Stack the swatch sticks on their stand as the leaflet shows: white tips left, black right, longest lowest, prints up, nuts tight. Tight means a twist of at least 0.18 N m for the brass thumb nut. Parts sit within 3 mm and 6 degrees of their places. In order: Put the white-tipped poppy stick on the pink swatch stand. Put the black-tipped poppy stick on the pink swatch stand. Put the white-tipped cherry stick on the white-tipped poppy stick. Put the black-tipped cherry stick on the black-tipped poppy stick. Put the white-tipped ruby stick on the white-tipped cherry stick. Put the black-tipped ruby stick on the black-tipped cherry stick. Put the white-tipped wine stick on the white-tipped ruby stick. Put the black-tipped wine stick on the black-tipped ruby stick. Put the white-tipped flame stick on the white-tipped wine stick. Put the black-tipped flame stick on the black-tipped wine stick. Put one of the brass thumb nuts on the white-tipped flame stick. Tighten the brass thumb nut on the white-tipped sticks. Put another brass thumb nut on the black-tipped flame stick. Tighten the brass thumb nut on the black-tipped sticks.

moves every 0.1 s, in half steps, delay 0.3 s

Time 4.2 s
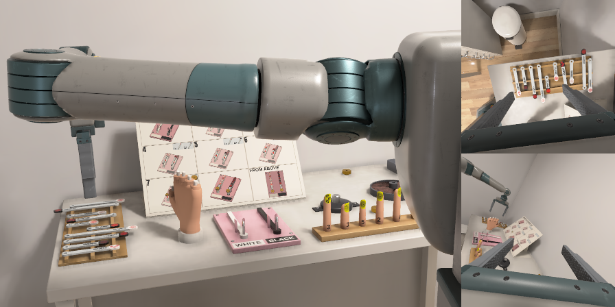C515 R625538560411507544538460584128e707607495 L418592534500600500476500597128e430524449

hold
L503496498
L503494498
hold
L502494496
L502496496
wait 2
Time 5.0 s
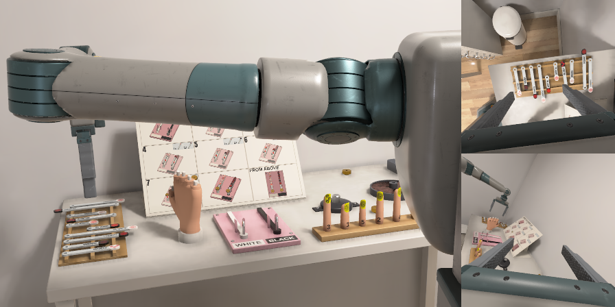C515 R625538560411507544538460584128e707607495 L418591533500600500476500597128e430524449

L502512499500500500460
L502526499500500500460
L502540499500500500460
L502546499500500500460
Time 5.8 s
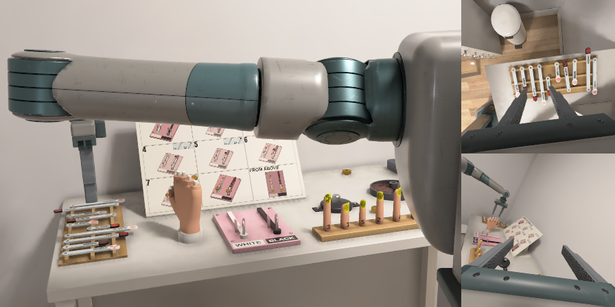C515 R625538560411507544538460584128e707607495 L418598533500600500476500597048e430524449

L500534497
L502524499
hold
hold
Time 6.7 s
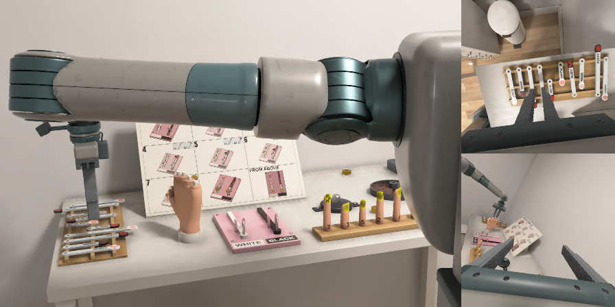C515 R625538560411507544538460584128e707607495 L418609533500600500476500597018e430524450

L506542515
L504530509500502500500
L505520504
L503510500
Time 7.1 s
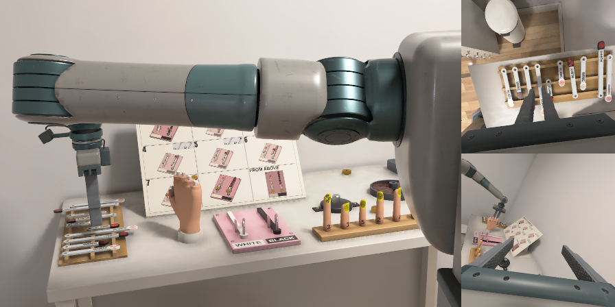C515 R625538560411507544538460584128e707607495 L419614535501600499476501597018e429526453

L502506499
L502504499
L500506497
L500506497
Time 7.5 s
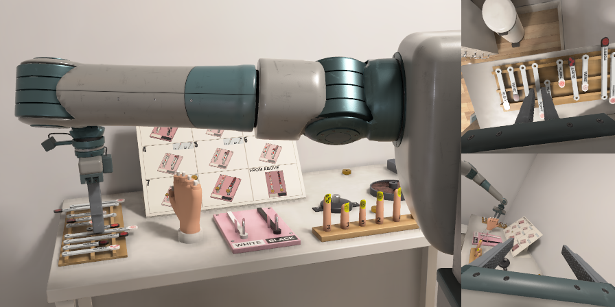C515 R625538560411507544538460584128e707607495 L419618536501600499477501597018e429528455

L500504497
L502502499
hold
hold
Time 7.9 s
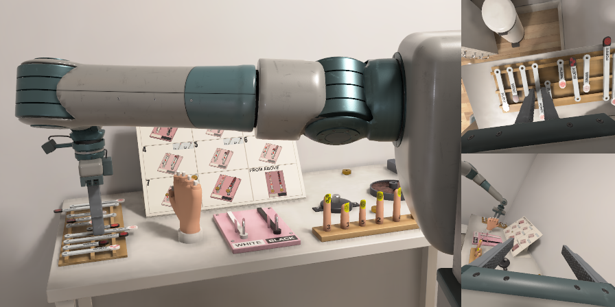C515 R625538560411507544538460584128e707607495 L419619536501600499477501597018e429528455

L502498499500500500482
hold
hold
hold
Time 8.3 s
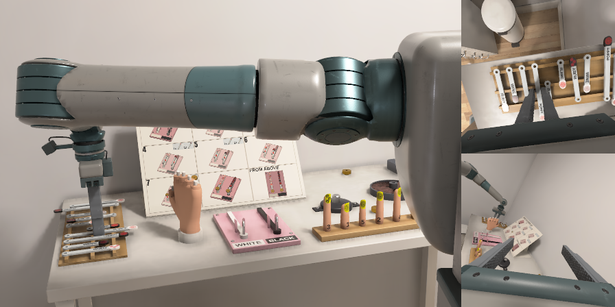C515 R625538560411507544538460584128e707607495 L419620536501600499477501597016e429528456

L502494499
L502486499
L502472499
L500460497
L502454496
L502458496
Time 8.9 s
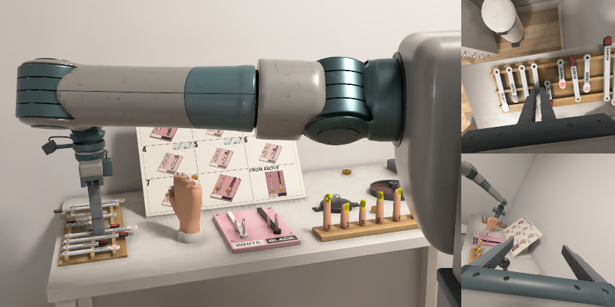C515 R625538560411507544538460584128e707607495 L419619536501600499477501597011e429528456

L502470496
L502482499
hold
hold
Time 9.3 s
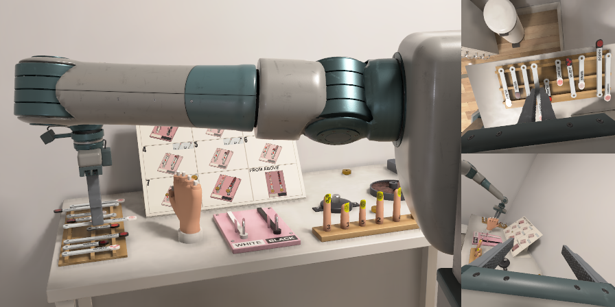C515 R625538560411507544538460584128e707607495 L419613536501600499477501597011e429527454

hold
L503478498501492502500
L509456498501484502500
L524428499500472500500
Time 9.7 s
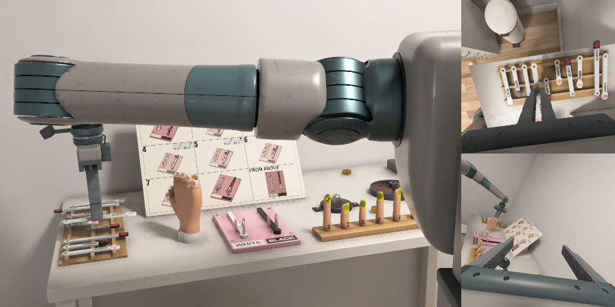C515 R625538560411507544538460584128e707607495 L419611536501600499477501597011e429527454

L540410500500462500500e500500493
L558402502500456500500e499506496
L571402502500454500500e500508503
L584410502499452498500e501506514
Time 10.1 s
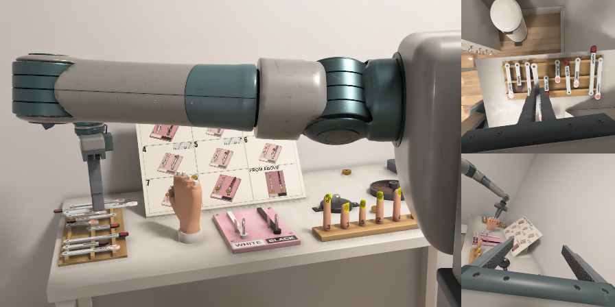C515 R625538560411507544538460584128e707607495 L421604537500600500467500594011e430525453

L594418503499452498500
L602426504499452498500
L607434503499452498500
L611442502499452498500
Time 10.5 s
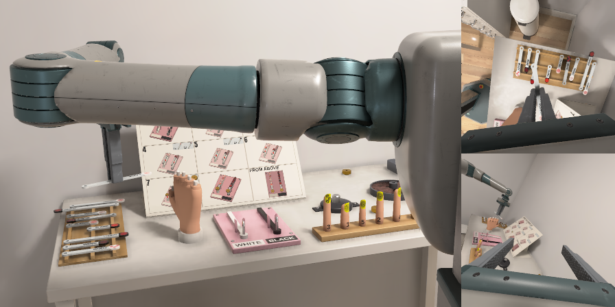C515 R625538560411507544538460584128e707607495 L433588537500600500443500582011e429526452

L615450504499452498500
L618460505499452498500
L621470505499452498500
L624486506499452498500
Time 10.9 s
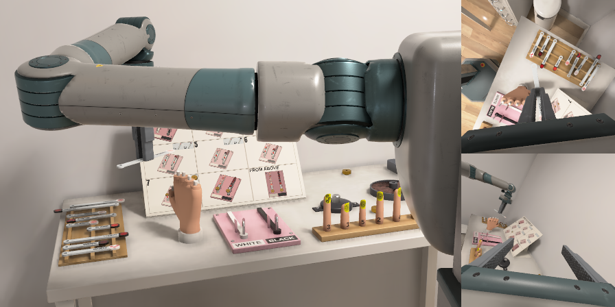C515 R625538560411507544538460584128e707607496 L451577539500600500422500563011e430528457

L624502506499452498500
L620522504499452498500
L614542503499452498500e520530570
L598564502499452498500e519530556
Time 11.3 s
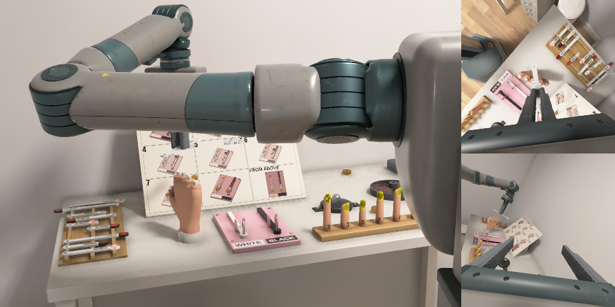C515 R625538560411507544538460584128e707607496 L471573540500600500408500539011e431532469

L584582502500452500500e516528545
L564598500502452499500
L549606499502452499500
L532600499502458499500
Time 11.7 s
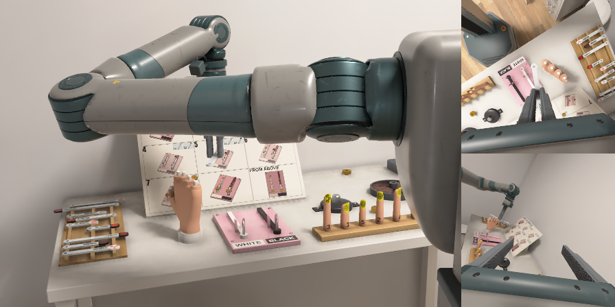C515 R625538560411507544538460584128e707607495 L489581542500600499401500512011e434538481

L519588499502464499500
L509568498502476499500
L504548499
L503526498
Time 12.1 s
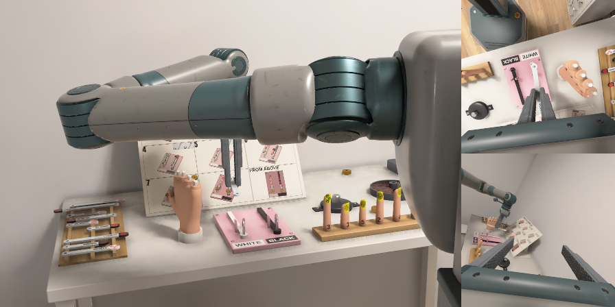C515 R625538560411507544538460584128e707607495 L496598542500600499401500486011e436543484

L502510499500498500500
hold
hold
hold
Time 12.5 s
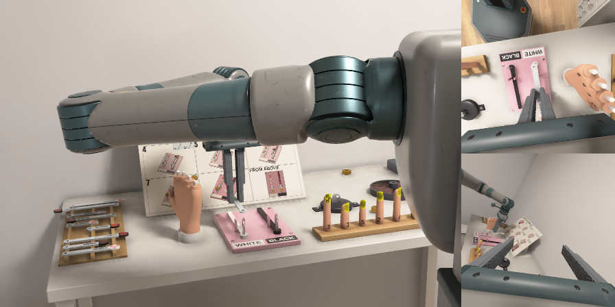C515 R625538560411507544538460584128e707607495 L497607542501600500403501478011e436545484

L501510492
L500522487
L502522489
L502514493
L502508496
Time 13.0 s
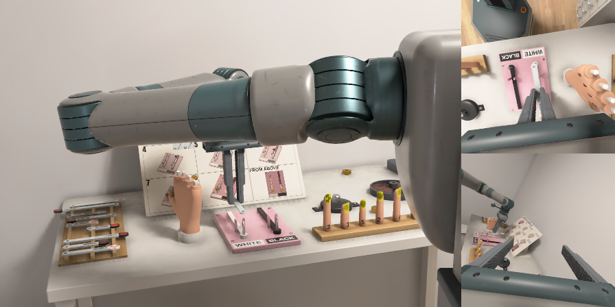C515 R625538560411507544538460584128e707607495 L497607542501600499403500477011e436545483

L502508496
L500512497
L500518497
L502520499501500502500
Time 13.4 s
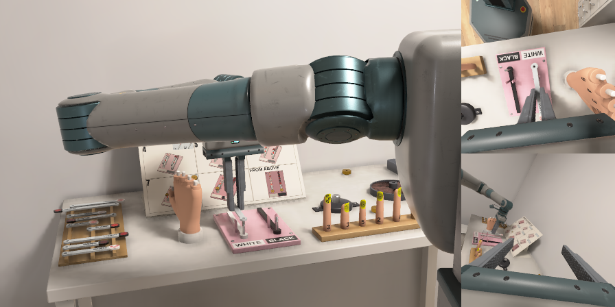C515 R625538560411507544538460584128e707607495 L497611541501600499403500477011e435545483

L502522499
L502522499
L500522497
L502518499
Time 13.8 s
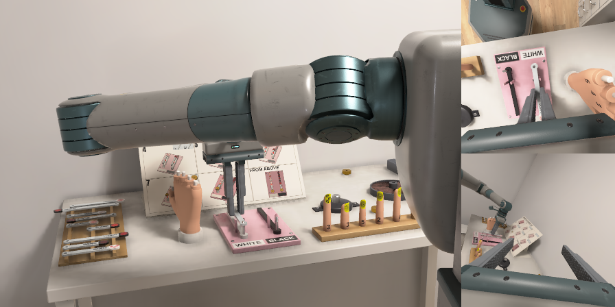C515 R625538560411507544538460584128e707607495 L497614541500600499403500477011e435546482

L502512499
hold
hold
hold
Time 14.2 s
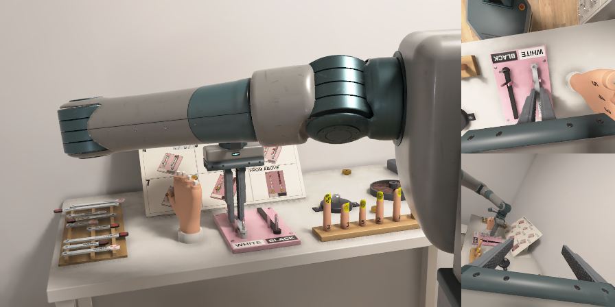C515 R625538560411507544538460584128e707607495 L497618541500600500403500477011e435547482

hold
hold
L500500497
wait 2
L500500497497500500510
L500500497497500500509
hold
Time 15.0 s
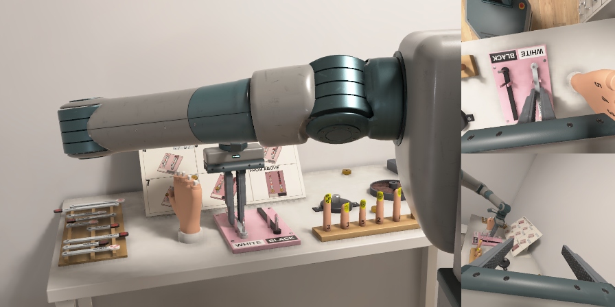C515 R625538560411507544538460584128e707607495 L497618541500600500403500477011e435547482

hold
L502484499500498500500
L502462499501494502500
L499430498501486502500
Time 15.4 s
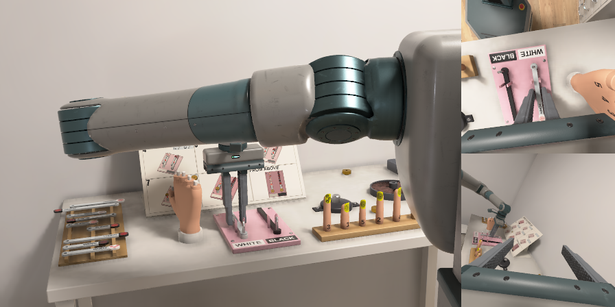C515 R625538560411507544538460584128e707607495 L497619541500600499403500477020e435547482

L494398502500472500500
L482376506500462500500
L468366511500454500500
L450370517500452500500
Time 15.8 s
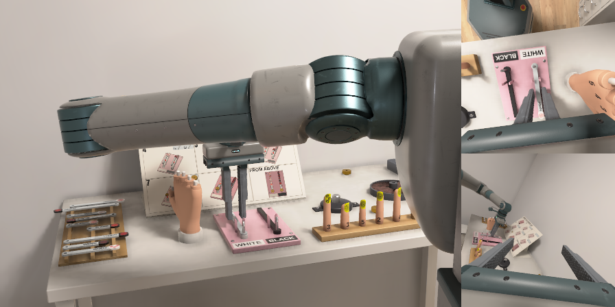C515 R625538560411507544538460584128e707607495 L497614541500600499403500474020e435546483

L431378524500450500500
L411398531500450500500
L393422537500450500500
L378450543498452501500
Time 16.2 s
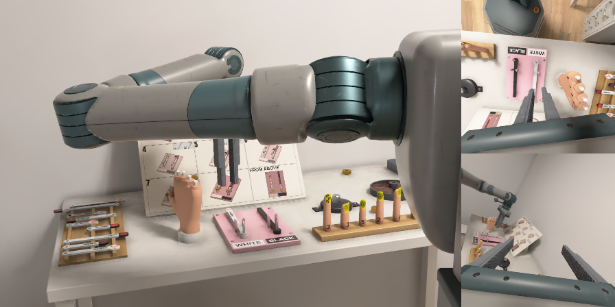C515 R625538560411507544538460584128e707607495 L492593543500600500412500452020e435541482

L370478546498452501500
L367504549500450503500
L369524548501450502500
L370538546501450502500
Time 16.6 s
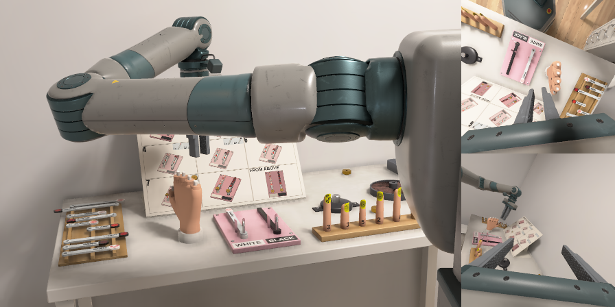C515 R625538560411507544538460584128e707607495 L475579549501600499430500429020e434537479

L372550545502450503500
L375558546501450504500
L377564546501452504500
L381570544501452504500e512520536
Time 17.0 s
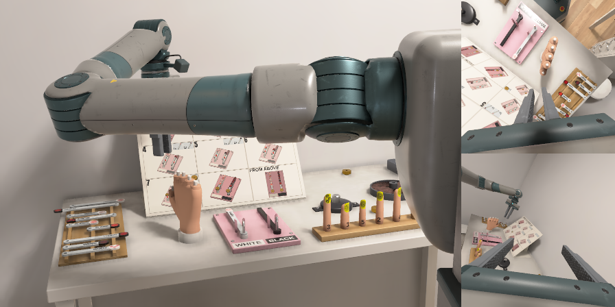C515 R625538560411507544538460584128e707607495 L453581557502600499453500412020e433537478

L381574544501450504500e517520542
L382574543502450503500
L382576543502450503500
L391576538501454504500
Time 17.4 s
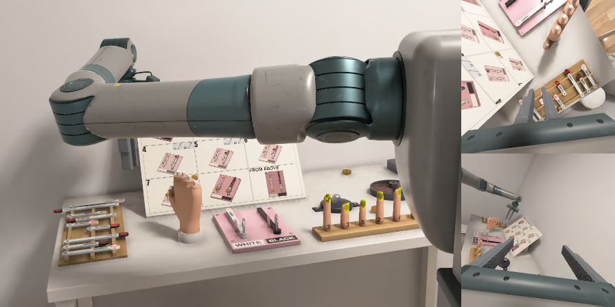C515 R625538560411507544538460584128e707607495 L432591564502600499480499402020e434540482

L406570535501460504500
L429558525501470504500
L454546515501482504500
L475530506
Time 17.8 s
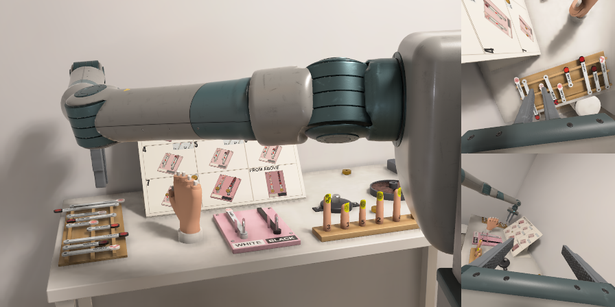C515 R625538560411507544538460584128e708607495 L413604571502600499509499400020e439544491

hold
hold
hold
L502498499
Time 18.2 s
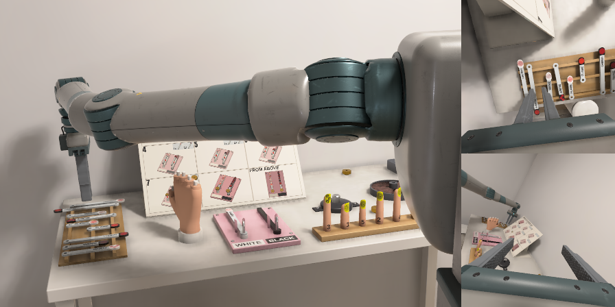C515 R625538560411507544538460584128e707607495 L403613575502600499522499402020e443547501

hold
hold
hold
hold
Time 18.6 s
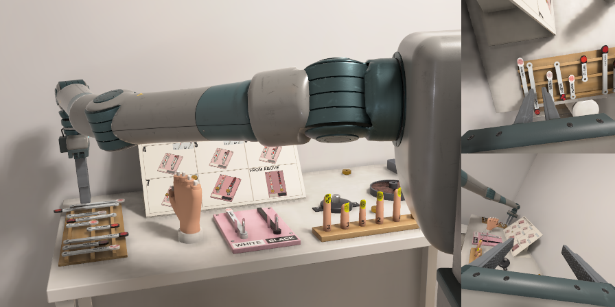C515 R625538560411507544538460584128e707607495 L402614575501600499522499402020e444548501

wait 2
L503506498501498502500
L505516496
L505522496
L502520496
L502516499
L502512499
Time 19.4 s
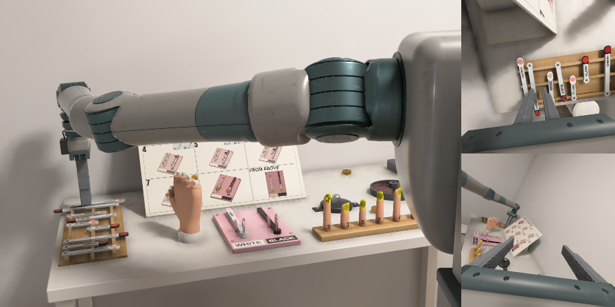C515 R625538560411507544538460584128e707607495 L403616575500600500523500403020e443548500

hold
L502500496
L502498493
L504498489
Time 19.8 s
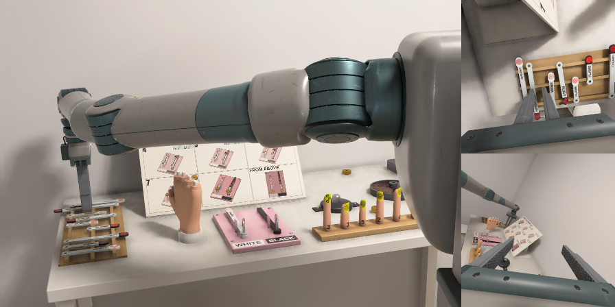C515 R625538560411507544538460584128e707607495 L403619575500600500523500403020e444550500

L503498488
L504498489
L504498492
L504496495
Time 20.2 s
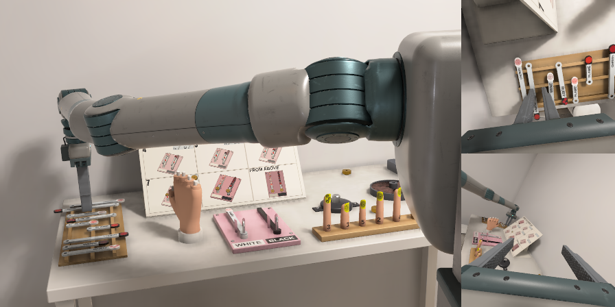C515 R625538560411507544538460584128e707607495 L403619574500600500523500403020e443550499

L502488496
L502482499
L501476504
L498478511
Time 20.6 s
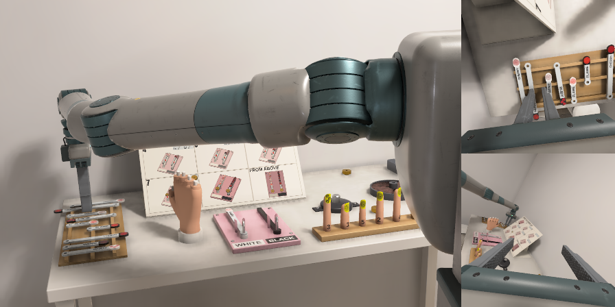C515 R625538560411507544538460584128e707607495 L403619573500600500523500403020e442550497

L499484516
L499492516
hold
hold
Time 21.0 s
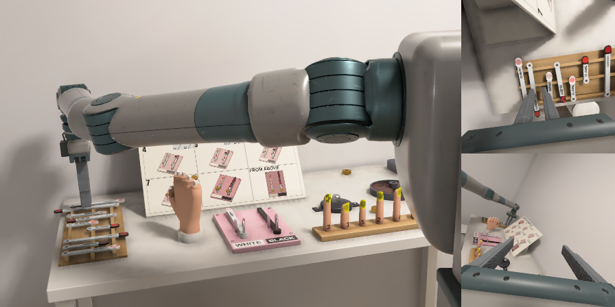C515 R625538560411507544538460584128e707607495 L403616575500600500523500403020e443549499

hold
hold
L507502500
L513506500
L513508500
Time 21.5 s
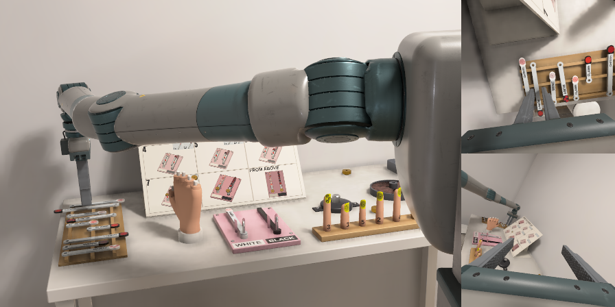C515 R625538560411507544538460584128e707607495 L402616576500600500523500403020e445549502

L507508500
L504506499
L503504500
L503504498
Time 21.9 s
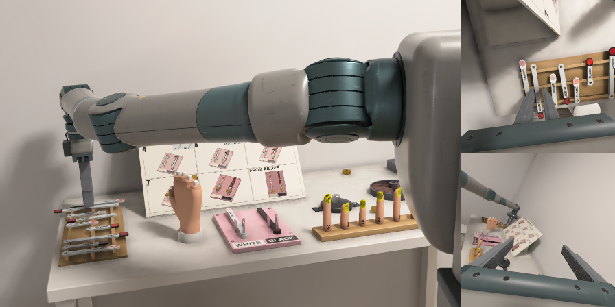C515 R625538560411507544538460584128e707607495 L404617577500600500523500403020e445549502

L503504498
L502504496
L502504499
L502504499500502500500
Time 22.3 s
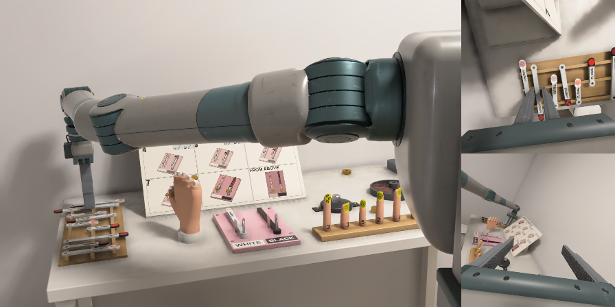C515 R625538560411507544538460584128e707607495 L404618577500600500523500403020e445550502

hold
L502498496
hold
L502496496500500500480
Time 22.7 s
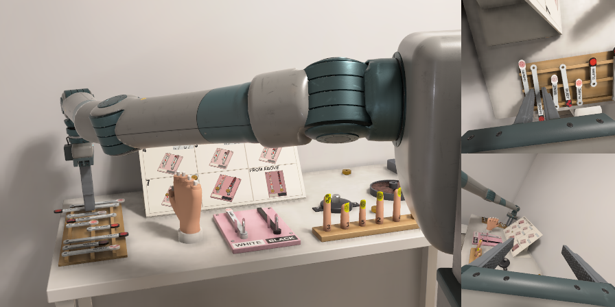C515 R625538560411507544538460584128e707607495 L404620577500600500522500403020e445551502

hold
hold
hold
hold
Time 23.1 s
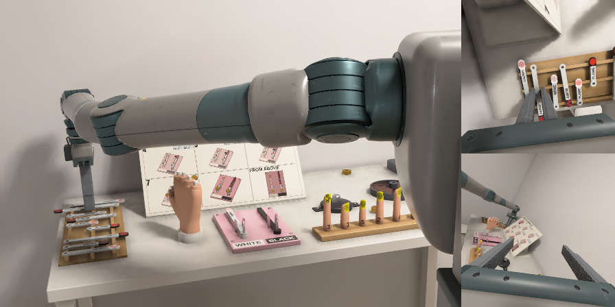C515 R625538560411507544538460584128e707607495 L404620577500600500522500402011e445551502

L503490498
L502480496
L500466497
L500454497
L502454499
L503462498
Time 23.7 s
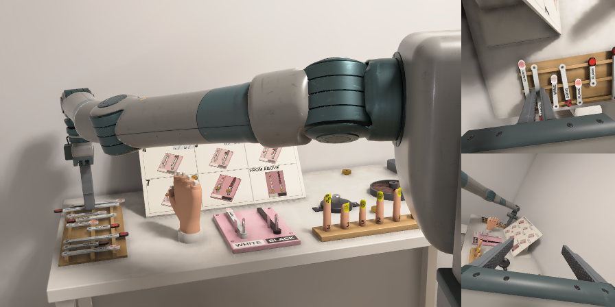C515 R625538560411507544538460584128e707607495 L404618577500600500522500402011e445550502

L503476498
hold
hold
hold
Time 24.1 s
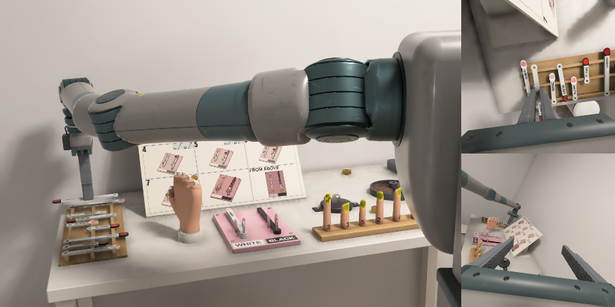C515 R625538560411507544538460584128e707607495 L404612577500600500522500402011e444548502

L505474496500508500500
L509448496500516500500
L524414492501528502500
L544394485500536500500e482464476
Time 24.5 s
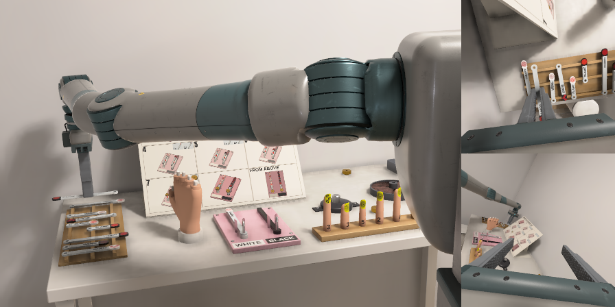C515 R625538560411507544538460584128e707607495 L404611577500600500522500402011e444547502

L567390476500544500500
L589398469499546498500
L610420463499548498500
L625440460499548498500
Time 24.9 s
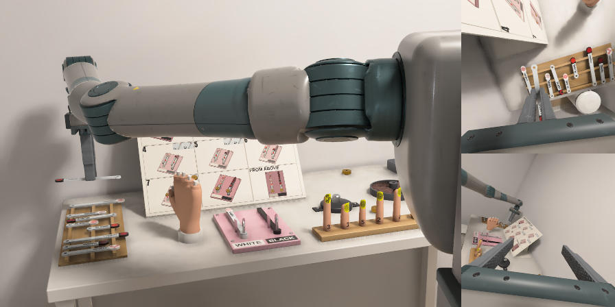C515 R625538560411507544538460584128e707607495 L408597576499600500506500400011e442544499

L634462456498548497500
L638478455499548496500
L640492454499548496500
L640504454498548497500
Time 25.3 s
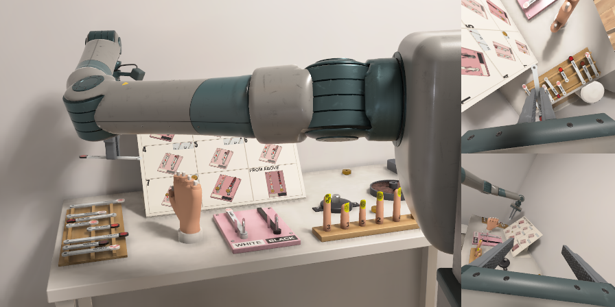C515 R625538560410507544538460584128e707607495 L426585571498600500478500402011e438540490

L641516455498548497500
L641524455498548497500
L639530456498548497500
L638534455498550497500e504508512
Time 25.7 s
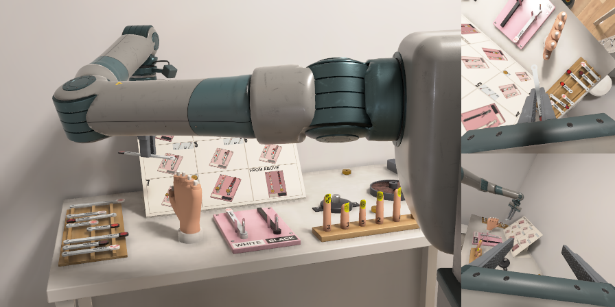C515 R625538560410507544538460584128e707607495 L449584564499600500452500412011e435539484

L637538456498550497500
L637542456500548497500
L635546457500548497500
L635550457499548498500
